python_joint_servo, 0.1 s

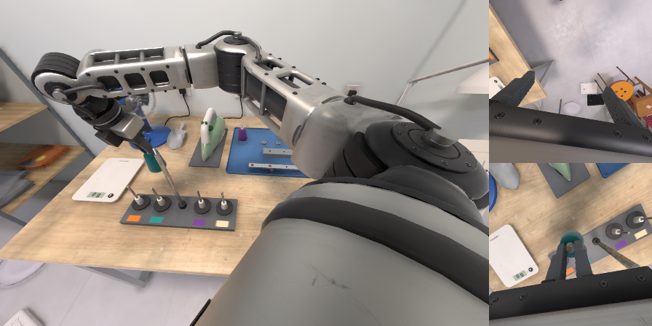R joints 97 25 -94 83 -98 101 128, 518 -161 230, 9 -30 -95, -95 -31 0, 14. L joints -18 128 30 93 126 -94 21, 400 367 396, 0 0 -100, 0 100 0, 110. Torso joints 445. Base. Head -51 45. Camera 91 -63 521, 44 -55 -71, -78 -63 0
right.servo_j([1.689, 0.442, -1.649, 1.445, -1.705, 1.757, 2.236])
right.gripper.move(0.014)
left.servo_j([-0.322, 2.226, 0.526, 1.629, 2.194, -1.642, 0.360])
left.gripper.move(0.110)
torso.move(0.445)
base.move(0.000, 0.000, 0.000)
head.move(-0.889, 0.787)

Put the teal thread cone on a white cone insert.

right.servo_j([1.662, 0.374, -1.649, 1.479, -1.712, 1.748, 2.306])
right.gripper.move(0.000)
